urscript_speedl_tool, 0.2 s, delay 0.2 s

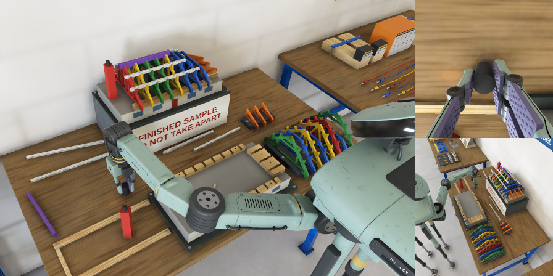R -217 1020 825, 0 100 0, 81 0 58, 24. Base. Camera 1062, 5 68 73, 100 -7 0

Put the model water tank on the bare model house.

speedl(in_tool([-0.057, 0.084, -0.178, 0.00, 0.00, 0.00]), a=5)
rq_move(222)
set_base([0.000, 0.000, 0.00])
